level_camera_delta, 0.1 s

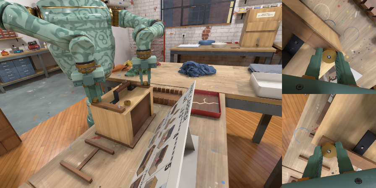R -207 255 480, 0 100 1, 97 0 25, 25. L 4 253 624, 0 100 -1, 100 0 0, 25. Base. Camera 457, -3 46 89, 100 7 0

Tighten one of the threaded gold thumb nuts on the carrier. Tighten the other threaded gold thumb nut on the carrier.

R499500501500501501490 L500499500500500500491 B500500500
